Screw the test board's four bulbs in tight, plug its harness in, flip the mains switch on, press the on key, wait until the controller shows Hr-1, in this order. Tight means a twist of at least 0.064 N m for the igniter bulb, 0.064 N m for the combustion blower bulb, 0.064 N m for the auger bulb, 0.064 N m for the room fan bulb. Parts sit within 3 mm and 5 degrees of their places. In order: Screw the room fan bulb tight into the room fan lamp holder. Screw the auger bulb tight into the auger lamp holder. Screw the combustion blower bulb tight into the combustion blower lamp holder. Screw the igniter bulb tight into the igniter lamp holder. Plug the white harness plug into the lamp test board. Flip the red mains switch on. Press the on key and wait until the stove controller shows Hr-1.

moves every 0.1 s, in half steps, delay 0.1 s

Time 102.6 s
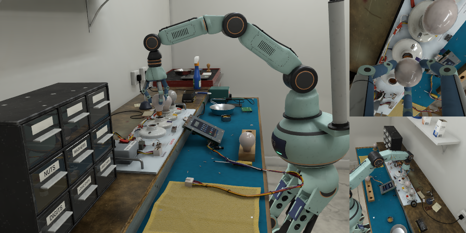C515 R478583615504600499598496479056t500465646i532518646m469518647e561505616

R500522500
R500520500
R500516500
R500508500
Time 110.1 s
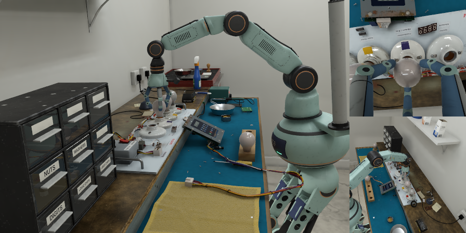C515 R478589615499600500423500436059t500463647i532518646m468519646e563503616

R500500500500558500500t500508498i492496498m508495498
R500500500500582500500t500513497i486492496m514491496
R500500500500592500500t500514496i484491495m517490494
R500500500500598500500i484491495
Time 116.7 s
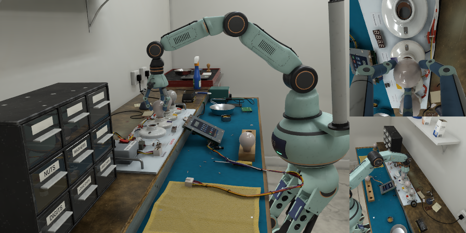C515 R478590615500600500438500578055t500464646i530518646m469519646e562503616

R502500501501598503500
R503498499501600503500
R501498498500600500500
R501500498500602500500
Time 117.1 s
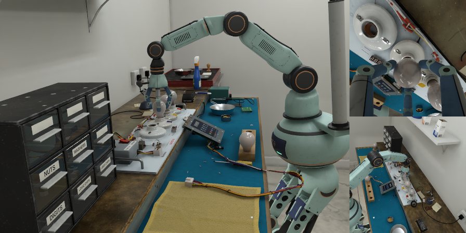C515 R478590616500600500516500599055t500465646i530518646m469519646e563503616

R501500498500602500500
R501498498500600500500
R501498498500600500500
R501500498500600500500
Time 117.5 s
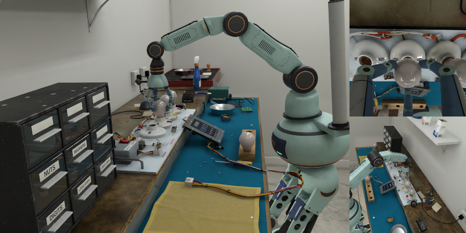C515 R478590616500600500579500562055t500465646i531517646m470520646e563503616

R501500498500594500500
R501498498500560500500i478500494m511482495
R501498498i477504495m509479495
R501498498500506500500i476506495m507476495
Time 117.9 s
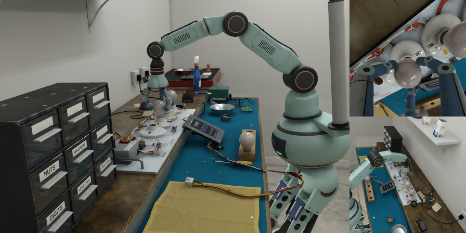C515 R478590616500600500597500522055t500465646i533510646m474526646e562503616

Ri477506495
Rm507476495
hold
Rt500509498i486496496m510487496
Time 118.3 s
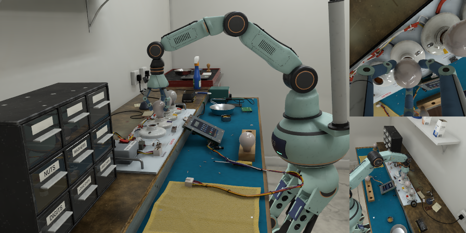C515 R478590616500600500598500522055t500465646i530517646m470520646e562503616

Rt500503499i495499499m504497499
Rt500499500i501500500m501503500
Rt500497500i502501500m499504500
Rt500495500i503502500m497504500
Rt500483500i515510499m484507499
Rt500484500i517512499m483505500
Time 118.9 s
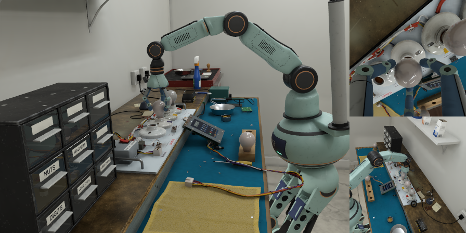C515 R478590615500600500598500521064t500460646i535519647m468524647e562503616

Rt500488500i512508500
Ri504503500m494501500
Rm498500500
R500498500m499499500
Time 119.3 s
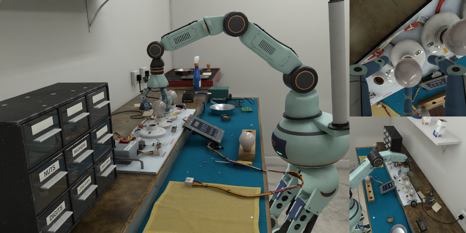C515 R478590615500600500598500521094t500446646i548528647m453528647e563503616

R500488500
R500472500
R500448500
R505432497500494500500
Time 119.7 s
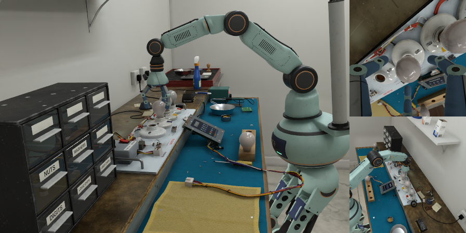C515 R478584615500600500598500521094t500445646i548528647m452527647e564502616

R524434484500472500500
R546448473500446500500
R560472462500428500500
R568494456501418498500
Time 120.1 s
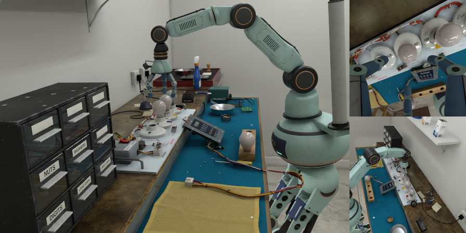C515 R487573610499600500584501554094t500445646i548528647m452527647e573493614

R568506456501416498500
R568506456500416500500
R568506456498414499500
R568506456499416497500
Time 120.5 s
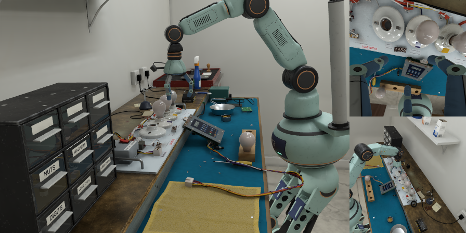C515 R500574602499600500544500590094t500445646i548528647m452527647e582486612

R568508456501414498500
R568510458501416498500
R568510458501416498500
R570512457498416499500
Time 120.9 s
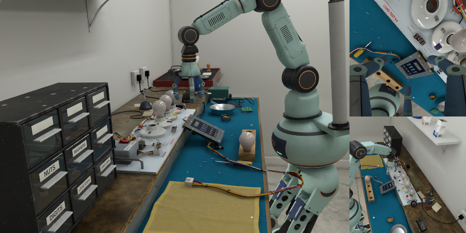C515 R516576591500600501473499596094t500445646i548528647m452527647e595479609

R568514456498416499500
R568516456499416497500
R568518456501416498500
R568520456501416498500
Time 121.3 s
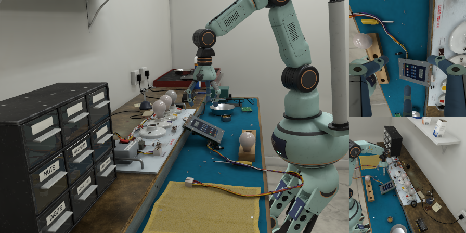C515 R531579581499600500422499562094t500445646i548528647m452527647e603475609

R568522456499416497500
R568526456499414497500
R568530458500416500500
R568532458498416499500
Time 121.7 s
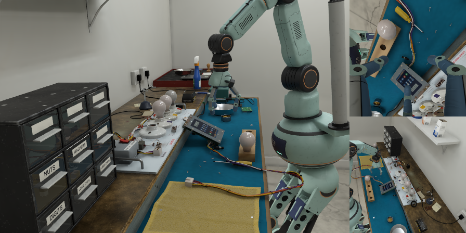C515 R546585571499600501400499503094t500445646i548528647m452527647e609474608

R568534456499416497500
R566534458501418498500
R560532462500426500500
R552528468498436499500
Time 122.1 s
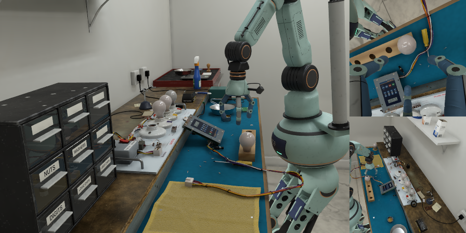C515 R560592562499600501416500446094t500445646i548528647m452527647e611473606

R536520478499454497500
R521512486499472497500
R511504493
R503500499500498500500
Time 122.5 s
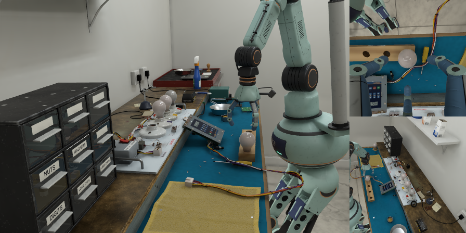C515 R565595559500600500431500427094t500445646i548528647m452527647e611473605

hold
hold
R500500500
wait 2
R500510500t500505500i496497500m505498500
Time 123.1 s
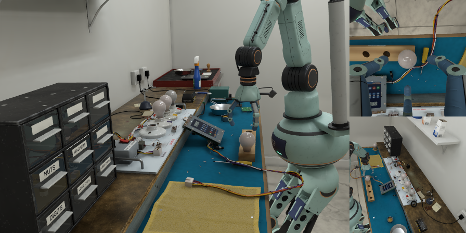C515 R565595559500600500431500427094t500445646i548528647m452527647e611473605

R502520501
R502536501i496497500m504498500
R500548500t500505500i496498500m504497500
R500554500t500505500i496498500m504497500
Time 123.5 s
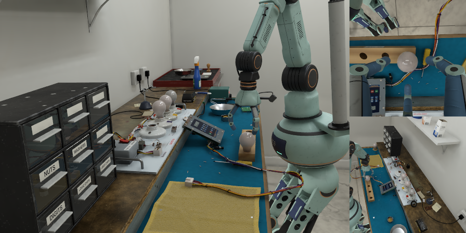C515 R566602559500600500431500427084t500451646i544525647m457525647e607475601

R500548500t500505500i496498500m504497500
R500538500t500505500i496498500m504498500
R500524500t500505500i496498500m504498500
R500512500t500505500i496498500m504498500
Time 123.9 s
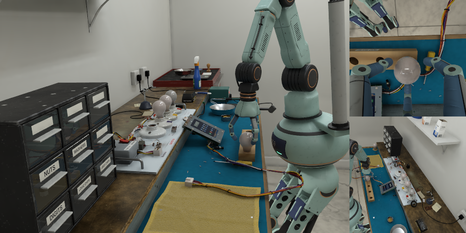C515 R566610559500600500431500428074t500456646i540523647m461522647e602478597

Rt500504500i496497500m504498500
Rt500504500i496497500m504497500
Rt500504500i496497500m504497500
Rt500504500i495498500m504497500
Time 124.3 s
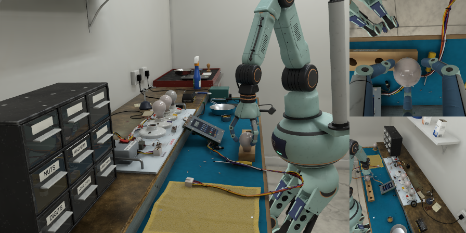C515 R566611559500600500431500428062t500462646i535520647m466519647e601478597

Rt500504500i495498500m505498500
Rt500499500i495498500m501500500
Rt500502499i497498499m503498499
Rt500507498i491495497m510494497
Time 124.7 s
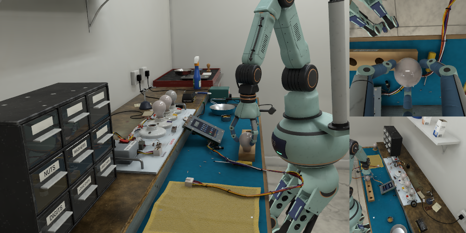C515 R566611559500600500431500428059t500463646i532518647m467519647e601478597

Rt500513497i486492495m516491495
Rt500514496i484491494m518490494
hold
R500498500i484491495
R500488500
R500472500
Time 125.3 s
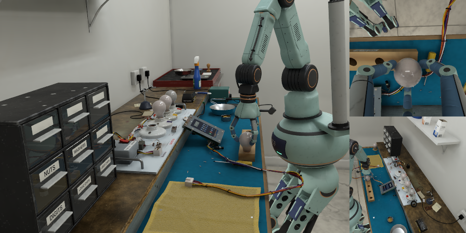C515 R566611559500600500431500428056t500465646i531518646m468518646e602478597

R500450500
R499430502500498500500
R492418504500494500500
R482412505501486498500
